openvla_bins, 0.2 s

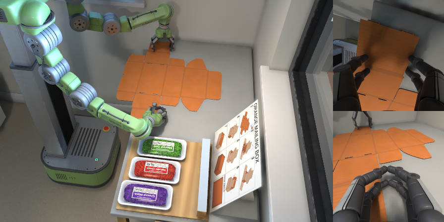R -31 4 1725, 33 -30 89, 92 30 -24, 0, tips 18 -9 146, 18 4 146, -18 6 145, -18 -7 146. L -25 -385 2080, -7 65 76, 99 -4 13, 89, tips 19 52 147, 18 -53 147, -18 -53 147, -18 50 147. Base. Camera 2104, 1 -66 -75

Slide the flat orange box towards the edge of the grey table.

127 127 128 128 128 128 0 128 128 128 128 128 128 128 128 128 128 128 128 127 127 128 128 128 128 182 128 128 128 128 128 128 128 128 128 128 129 128 128 128 128
